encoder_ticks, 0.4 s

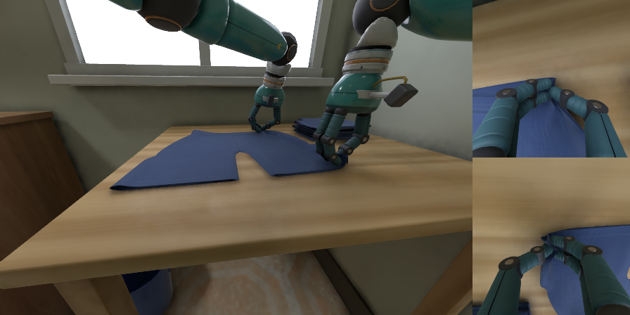R joints 92 50 -52 102 80 -99 -46, 511 -108 788, -1 5 -100, -41 91 5, 0, tips 0 -5 141, 12 7 144, -12 7 144. L joints 117 18 -80 29 -107 77 -43, 739 59 788, 31 19 -93, 16 -98 -15, 0, tips 0 6 138, 12 -7 141, -12 -9 142. Torso joints 351. Base. Head 13 23. Camera 181 21 908, 90 21 -38, 23 -97 0
3098,2622,1452,3205,2954,921,1520,0,0,-5,141,12,7,144,-12,7,144,3381,2253,1138,2380,828,2928,1563,0,0,6,138,12,-7,141,-12,-9,142,351,0,0,2048,2196,2306

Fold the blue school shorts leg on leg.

3098,2622,1452,3204,2954,921,1520,0,0,17,127,12,-12,134,-12,-13,134,3381,2244,1138,2356,831,2931,1546,6,0,13,144,12,-12,146,-12,-12,145,351,0,0,2048,2196,2306
